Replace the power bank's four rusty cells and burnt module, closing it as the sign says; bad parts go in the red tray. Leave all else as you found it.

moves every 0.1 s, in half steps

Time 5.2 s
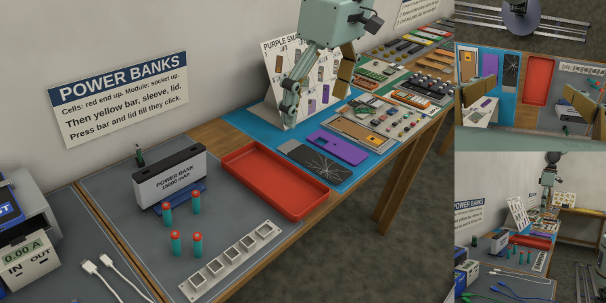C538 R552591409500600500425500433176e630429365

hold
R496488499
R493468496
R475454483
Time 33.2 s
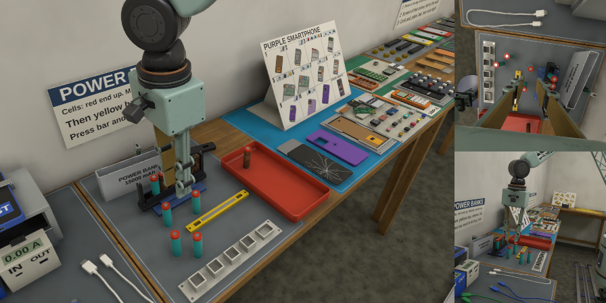C538 R476619379501600501434500575035e568465359

R467514467
R484512483
R495506497
hold
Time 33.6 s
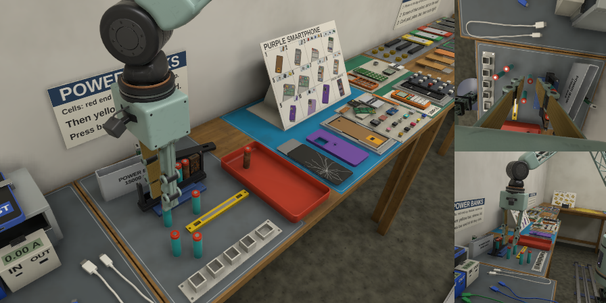C538 R471621374501600501434500575035e565468357

hold
hold
R500516500
R500532500
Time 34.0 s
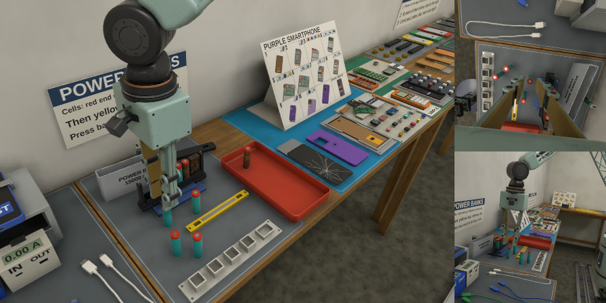C538 R471622374500600500434500575035e565468357

R500536500
R502524500
R502510500
hold
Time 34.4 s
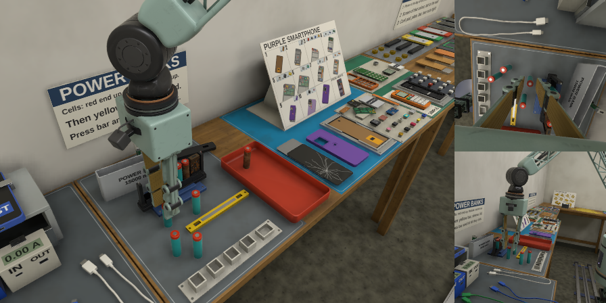C538 R471628374500600500434500575035e562470358

hold
R500500500500500500465
hold
hold
